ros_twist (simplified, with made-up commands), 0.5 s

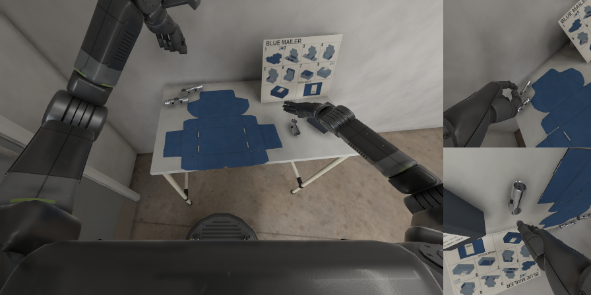R 627 -395 145, 93 -36 2, 25 62 -74, 29, tips 55 104 74, 26 141 100, 5 154 102, -17 145 98, -40 123 85. L 596 142 330, 0 0 -100, -100 0 0, 0, tips 33 -78 95, 29 -110 121, 5 -40 64, -10 -38 58, -22 -38 54. Base. Head 0 55. Camera 85 -2 589, 54 0 -84, 0 -100 0

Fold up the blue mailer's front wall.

right_twist: {linear: {x: -0.028, y: 0.037, z: -0.148}, angular: {x: 1.08, y: 1.05, z: -1.03}}
right_gripper: {position: 0.028}
right_thumb: {thumb_x: 0.000, thumb_y: 0.000, thumb_z: 0.000}
right_index: {index_x: 0.000, index_y: 0.000, index_z: 0.000}
right_middle: {middle_x: 0.000, middle_y: 0.000, middle_z: 0.000}
right_ring: {ring_x: 0.000, ring_y: 0.000, ring_z: 0.000}
right_little: {little_x: 0.000, little_y: 0.000, little_z: 0.000}
left_twist: {linear: {x: 0.001, y: 0.000, z: 0.000}, angular: {x: 0.00, y: 0.00, z: 0.00}}
left_gripper: {position: 0.000}
left_thumb: {thumb_x: 0.000, thumb_y: 0.000, thumb_z: 0.000}
left_index: {index_x: 0.000, index_y: 0.000, index_z: 0.000}
left_middle: {middle_x: 0.000, middle_y: 0.000, middle_z: 0.000}
left_ring: {ring_x: 0.000, ring_y: 0.000, ring_z: 0.000}
left_little: {little_x: 0.000, little_y: 0.000, little_z: 0.000}
cmd_vel: {linear: {x: 0.000, y: 0.000}, angular: {z: 0.000}}
head: {pan: 0.00, tilt: 0.00}
